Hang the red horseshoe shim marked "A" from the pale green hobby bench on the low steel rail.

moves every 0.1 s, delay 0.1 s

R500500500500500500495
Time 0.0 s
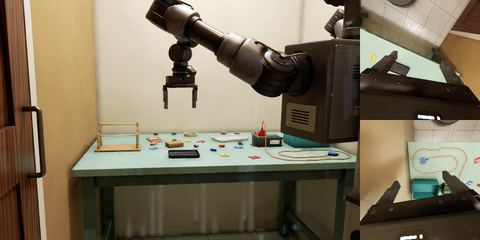C509 R709518622500600500405500468110e671447574 L500534550500600500405500468110e488453491

R496502500500501500500
R489504499500504501494e495494495
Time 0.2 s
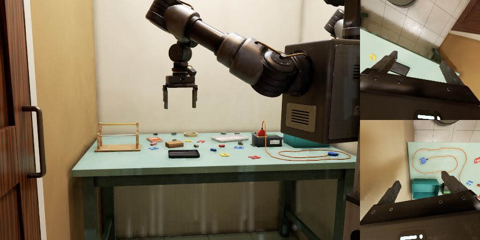C509 R709518622500600500405500468105e671447574 L500534550500600500405500468110e488453491

R477510498499508503500e493489491
R465515496498512504495e491487488
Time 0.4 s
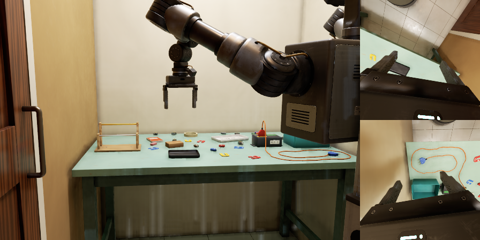C509 R706519622499600500404499472099e669446573 L500534550500600500405500468110e488453491

R456521496497515505500e486492490
R452523496496516505495e483499494
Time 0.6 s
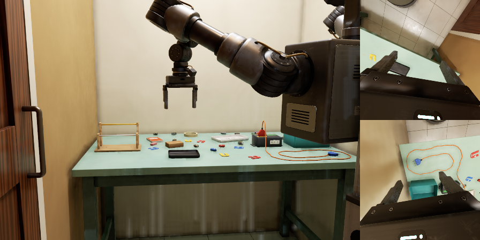C509 R698523621495600498402495481094e668443571 L500534550500600500405500468110e488453491

R452525497496516505500e482505499
R452527497496517505494e482508500
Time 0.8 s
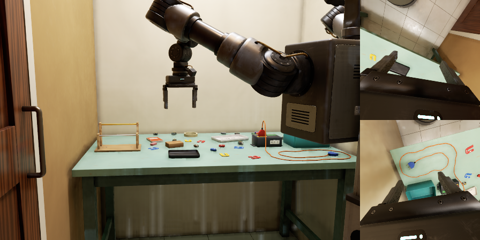C509 R688528620492600496401491493089e664443569 L500534550500600500405500468110e488453491

R453528496496517505500
R454528496496516505495
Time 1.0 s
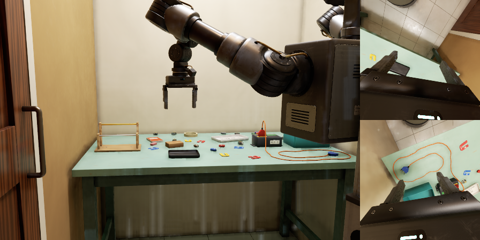C509 R678534620488599495401488506083e660445570 L500534550500600500405500468110e488453491

R454528497495516505500
R455529497494517505495
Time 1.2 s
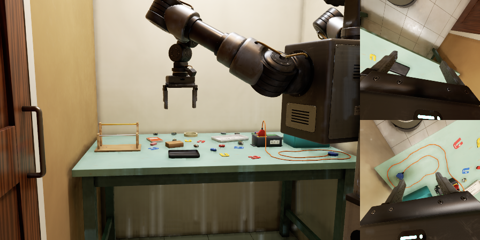C509 R668540619483598493403485518078e656447570 L500534550500600500405500468110e488453491

R455530497494517505500
R456530498494516505494e483523506
